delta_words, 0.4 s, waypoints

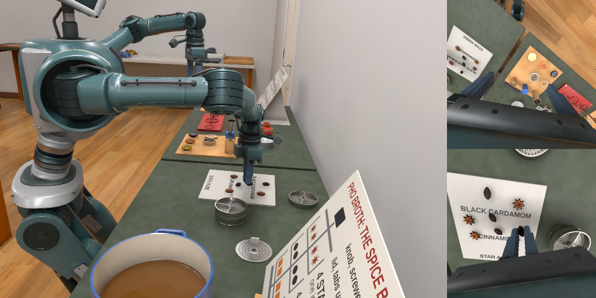R 95 464 967, 1 100 -1, 22 -1 -98, 12. L -101 221 1298, 0 100 0, -32 0 95, 110. Base. Camera 531, 2 36 93, 100 -4 0

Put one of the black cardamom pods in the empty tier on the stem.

R left 8 up 47 near 69 cw 17 close 3 L right 0 B500500500
